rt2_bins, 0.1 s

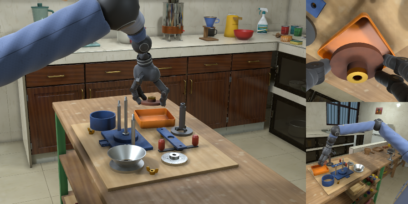R 880 82 123, 27 21 -94, -60 80 1, 76, tips 0 -53 176, 15 49 178, -15 42 178. Base. Camera 207 -1338 616, 41 86 -30, 90 -43 2

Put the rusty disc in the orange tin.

0 134 133 122 128 128 124 152 128 128 128 128 128 128 128 128 128 128 128 128
